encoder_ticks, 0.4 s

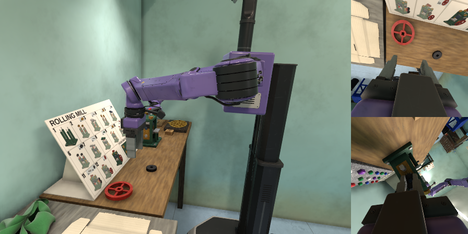R joints 81 47 63 71 145 78 -114, 512 -177 104, -18 86 -47, -93 1 37, 19. L joints 85 80 84 113 -66 -97 63, 438 370 155, 0 1 -100, 0 -100 -1, 65. Torso joints 817. Base. Camera 214 1000 452, 13 -96 -25, -99 -15 4
2968,2586,2767,2853,3695,2934,753,19,3019,2961,2998,3337,1297,949,2763,65,817,0,0,2048

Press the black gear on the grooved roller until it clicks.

2960,2583,2769,2857,3699,2923,754,19,3019,2961,2998,3337,1297,949,2763,65,817,0,0,2048
